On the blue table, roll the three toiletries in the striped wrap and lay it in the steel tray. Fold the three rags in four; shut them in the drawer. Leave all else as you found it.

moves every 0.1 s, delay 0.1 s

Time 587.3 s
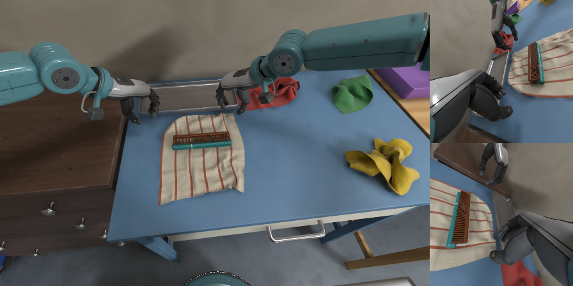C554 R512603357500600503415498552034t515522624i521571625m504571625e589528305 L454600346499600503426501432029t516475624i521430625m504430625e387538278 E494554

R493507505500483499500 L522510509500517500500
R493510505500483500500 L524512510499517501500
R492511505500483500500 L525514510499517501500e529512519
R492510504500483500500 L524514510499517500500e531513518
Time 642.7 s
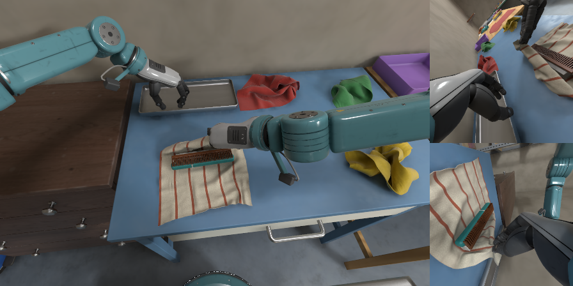C554 R505598327491574567400492496000t515537626i520549625m505548625e603546297 L469601358499600502403500476032t515477625i521430625m504430626e411544293 E494554

R502503489
R502503489502501500500
R502505490
R502507491502500500500e501506498
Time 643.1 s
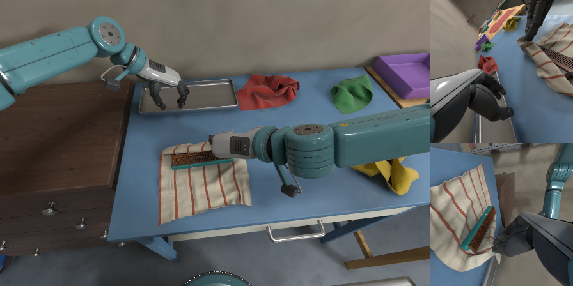C554 R506600323491572569400491497000t515537626i520549625m505548625e605549295 L469601358499600502403500476032t515477625i521430625m504430626e411544293 E494554

R502507491
R502507491502500500500
R501508491
R501509493501500500500
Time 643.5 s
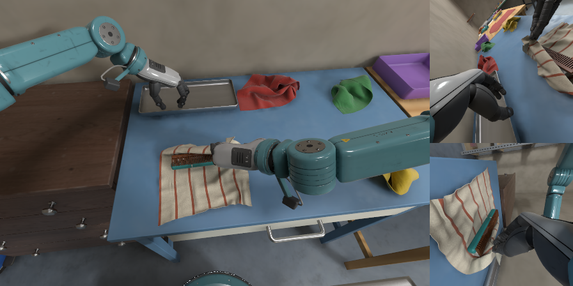C554 R507603319491570571400491496000t515537626i520549625m505548625e605552294 L469601358499600502403500476032t515477625i521430625m504430626e411544293 E494554

R501510494
R502510495
R502508496
R501506497
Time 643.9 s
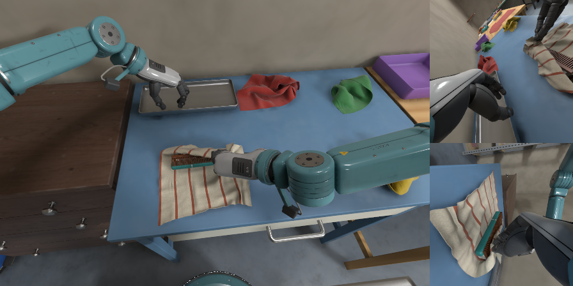C554 R507607317491570571400491496000t515537626i520549625m505548625e605556292 L469601358499600502403500476032t515477625i521430625m504430626e411544293 E494554

hold
hold
R500500500
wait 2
Lt515493500i500489501m500495501
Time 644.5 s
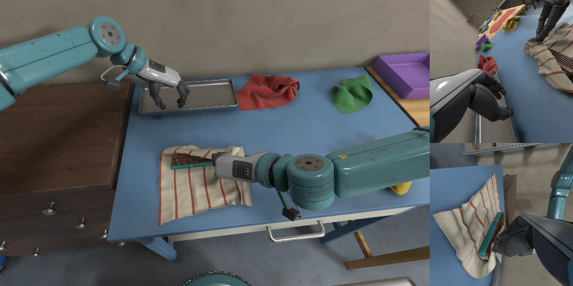C554 R507608316491570571400491496000t515537626i520549625m505548625e606557292 L469601358499600502403500476032t515477625i521430625m504430626e411544293 E494554

Lt540475492i502465497m500474504
Lt550455477i504441482m500450499
Lt534442461i505445474m501430479
Lt500441456i503466478m501446474
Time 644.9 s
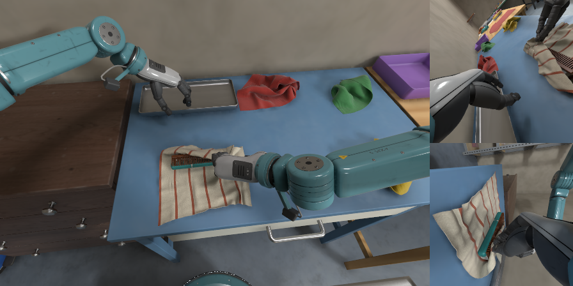C554 R507608316491570571400491496000t515537626i520549625m505548625e606557292 L469601358499600502403500476042t555455618i523393622m504402630e411544293 E494554

Lt489462470i502485486
Lt494485487i501495495m500494494
Lt499498498i499507505m500504503
Lt502502501i498529514m500522513
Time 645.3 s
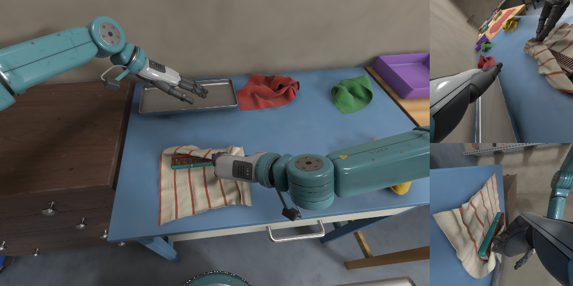C554 R507608316491570571400491496000t515537626i520549625m505548625e606557292 L469601358499600502403500476030t561399575i527359599m504349605e411544293 E494554

Lt502504503i497549510m500545513
Lt503504503i498546500m500554502
Li499530492m500541493
hold
